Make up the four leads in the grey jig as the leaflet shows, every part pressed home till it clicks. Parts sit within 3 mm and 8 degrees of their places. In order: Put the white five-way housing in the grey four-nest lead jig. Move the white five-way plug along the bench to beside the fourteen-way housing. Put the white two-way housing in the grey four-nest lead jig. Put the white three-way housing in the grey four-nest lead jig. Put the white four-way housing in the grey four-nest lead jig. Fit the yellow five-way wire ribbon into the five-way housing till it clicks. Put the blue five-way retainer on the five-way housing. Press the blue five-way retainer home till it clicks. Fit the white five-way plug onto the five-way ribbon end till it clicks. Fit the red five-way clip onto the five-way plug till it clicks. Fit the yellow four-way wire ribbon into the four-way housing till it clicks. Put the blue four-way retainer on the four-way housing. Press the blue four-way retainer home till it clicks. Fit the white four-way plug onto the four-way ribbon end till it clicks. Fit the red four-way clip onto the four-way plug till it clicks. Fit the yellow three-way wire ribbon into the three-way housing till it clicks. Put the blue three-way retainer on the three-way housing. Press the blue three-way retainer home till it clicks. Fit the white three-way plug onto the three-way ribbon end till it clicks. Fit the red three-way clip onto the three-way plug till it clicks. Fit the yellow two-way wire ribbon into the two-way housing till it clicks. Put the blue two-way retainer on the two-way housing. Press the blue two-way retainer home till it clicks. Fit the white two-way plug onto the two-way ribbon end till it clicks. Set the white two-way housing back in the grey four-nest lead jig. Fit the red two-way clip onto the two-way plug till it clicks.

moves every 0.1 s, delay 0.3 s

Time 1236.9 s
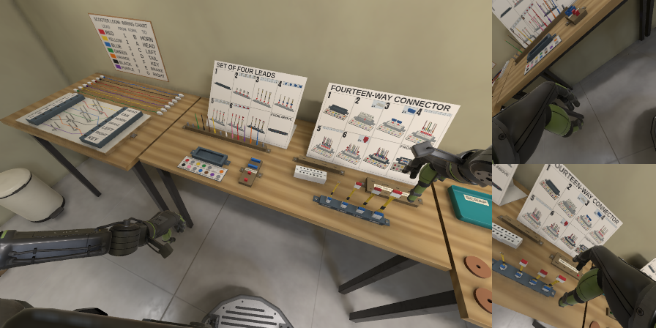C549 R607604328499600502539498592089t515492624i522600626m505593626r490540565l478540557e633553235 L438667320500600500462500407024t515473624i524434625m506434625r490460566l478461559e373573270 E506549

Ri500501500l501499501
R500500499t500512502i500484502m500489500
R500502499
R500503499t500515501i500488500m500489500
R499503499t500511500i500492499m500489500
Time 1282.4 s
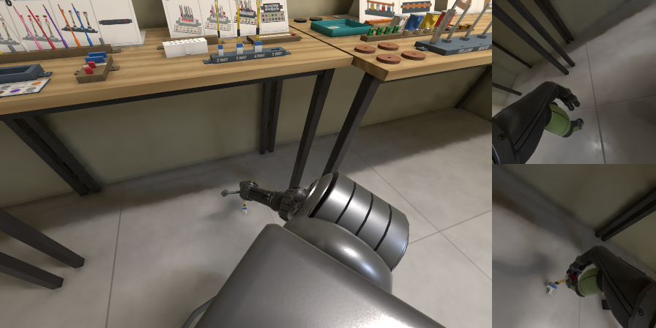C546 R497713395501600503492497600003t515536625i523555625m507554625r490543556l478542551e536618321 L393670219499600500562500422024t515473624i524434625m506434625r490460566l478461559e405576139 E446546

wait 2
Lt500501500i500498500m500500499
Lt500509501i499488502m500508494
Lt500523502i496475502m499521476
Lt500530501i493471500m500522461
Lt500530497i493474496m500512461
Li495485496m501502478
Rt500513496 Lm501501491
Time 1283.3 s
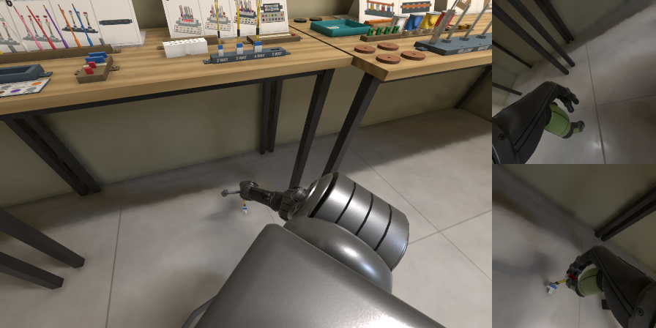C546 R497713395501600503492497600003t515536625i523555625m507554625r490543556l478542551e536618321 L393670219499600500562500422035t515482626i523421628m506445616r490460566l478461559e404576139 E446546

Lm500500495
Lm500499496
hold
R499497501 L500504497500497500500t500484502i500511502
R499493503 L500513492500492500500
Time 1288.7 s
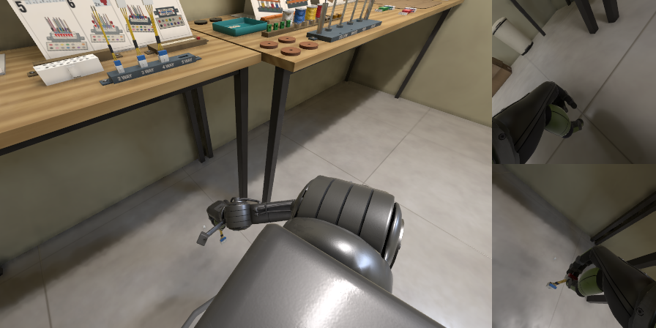C545 R476661334500600501439499579003t515536625i523554625m507554625r490543556l478542551e569606319 L389725191499600501596501529014t515473624i515433625m506456574r490460566l479461560e419613160 E446546

B517497420
B516497423
B516497426
B515496430
B514497435
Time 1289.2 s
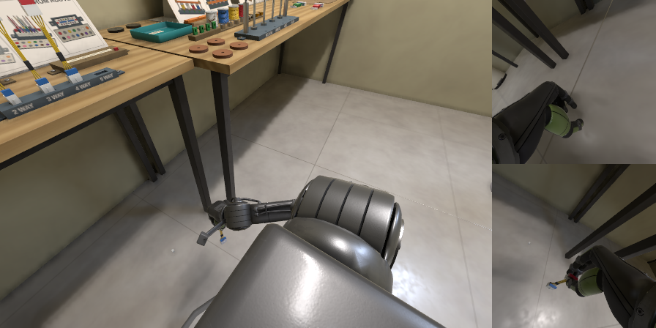C546 R481659334500600501438499579003t515536625i523554625m507554625r490543556l478542551e573604318 L394724190499600501596501529014t515473624i515433625m506456574r490460566l479461560e424611159 E446546

B512497441
B511498447
B510498454
B508499462
B506499470
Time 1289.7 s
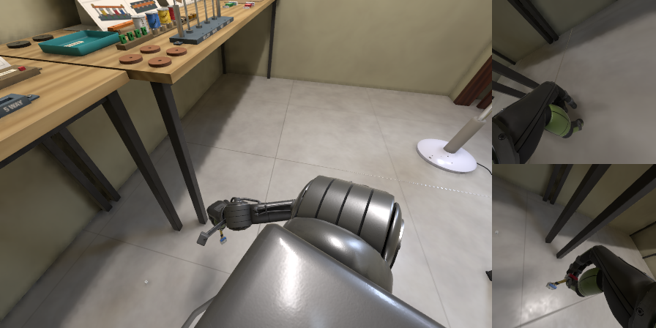C545 R484658335500600501438499579003t515536625i523554625m507554625r490543556l478542551e577603318 L397723191499600501596501529014t515473624i515433625m506456574r490460566l479461560e426610162 E446546

B505499478
B503499487
B501500495
hold
B500500499
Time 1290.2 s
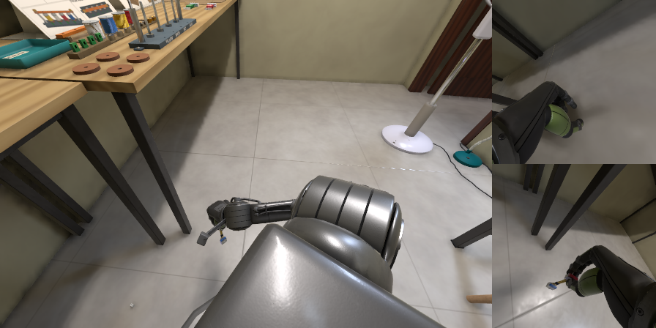C546 R477663332500600501437499577003t515536625i523554625m507554625r490543556l478542551e569608318 L393728186499600501595501531014t515473624i515433625m506456574r490460566l479461560e424615156 E446546

B500500497
B501500496
B501500495
B501500495
B502500494
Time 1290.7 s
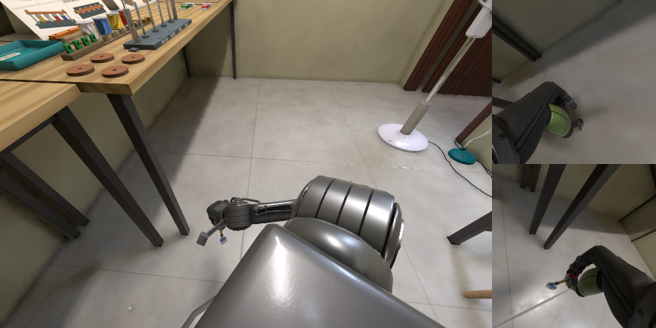C546 R476663332500600501436499577003t515536625i523554625m507554625r490543556l478542551e569608318 L393728186499600501595501531014t515473624i515433625m506456574r490460566l479461560e424615156 E446546

B502500492
B502499491
B502499491
B502500490
B502500489
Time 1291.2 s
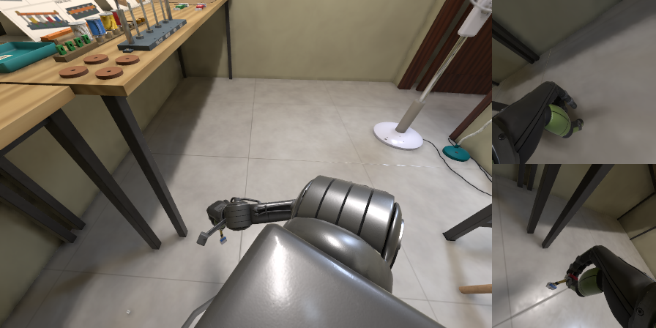C546 R477663332500600501437499577003t515536625i523554625m507554625r490543556l478542551e569608318 L393728186499600501595501531014t515473624i515433625m506456574r490460566l479461560e424615156 E446546

B503500488
B503499487
B503499486
B503500486
B503500485
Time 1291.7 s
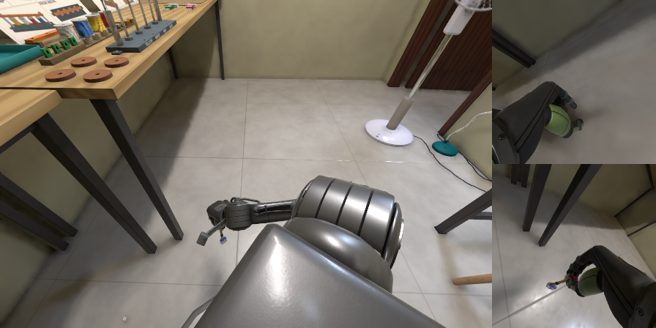C546 R476663332500600501437499577003t515536625i523554625m507554625r490543556l478542551e569608319 L393728186499600501595501531014t515473624i515433625m506456574r490460566l479461560e424615156 E446546

B503499485
B503499484
B503500484
B504500483
B504499483
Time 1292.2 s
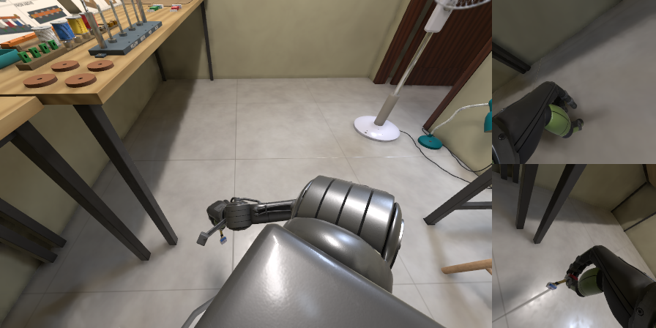C545 R478659332500600501437499578003t515536625i523554625m507554625r490543556l478542551e571604318 L394724187499600501595501531014t515473624i515433625m506456574r490460566l479461560e424611157 E446546

B504499483
B504499482
B504500482
B503500482
B503499482
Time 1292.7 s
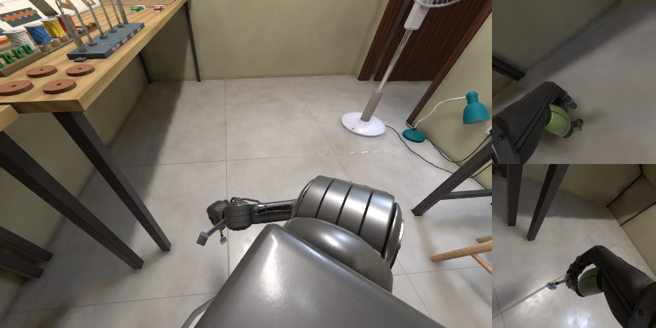C546 R478661333500600501437499577003t515536625i523554625m507554625r490543556l478542551e570606319 L394726187499600501595501531014t515473624i515433625m506456574r490460566l479461560e426613157 E446546

B504499482
B504499483
B504500483
Rt501514495m499493497 B504500482
B504499482
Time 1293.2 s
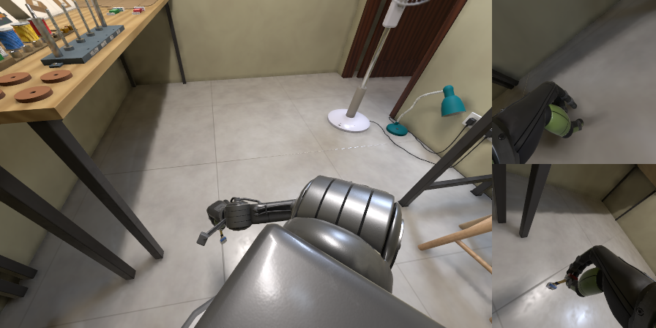C546 R478661333500600501437499578003t515536625i523554625m507554625r490543556l478542551e571606319 L394726188499600501595501530014t515473624i515433625m506456574r490460566l479461560e424613158 E446546

B504499483
B503499484
B503500484
B503500484
B503500485
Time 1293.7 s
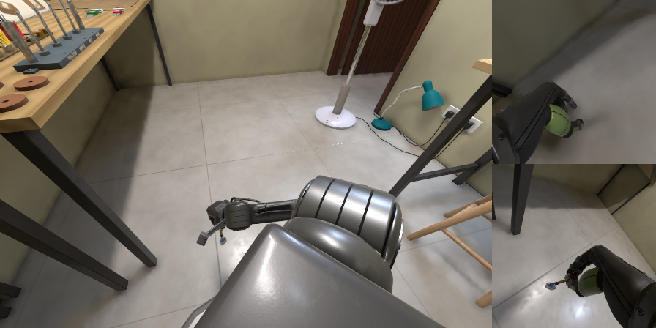C545 R478660330500600501437499577003t515536624i523555625m506554626r490543556l478542551e570605316 L394725184499600501595501531014t515473624i515433625m506456574r490460566l479461560e425612154 E446546

B503499485
B503499486
B503499487
B503500488
B503500488
